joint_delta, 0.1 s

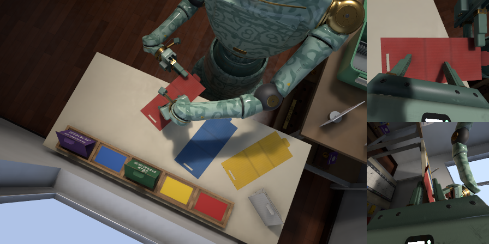R joints -13 2 21 110 134 -106 30, 335 -169 5, 37 93 0, 0 0 100, 24. L joints 75 -12 -72 53 110 -94 -40, 474 -172 17, -29 -40 -87, -81 58 0, 80. Torso joints 225. Base. Camera 750 9 1062, -21 -9 -97, -41 91 0

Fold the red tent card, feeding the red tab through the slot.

R511504498492498504502500 L500495499490502496497500 B500500500
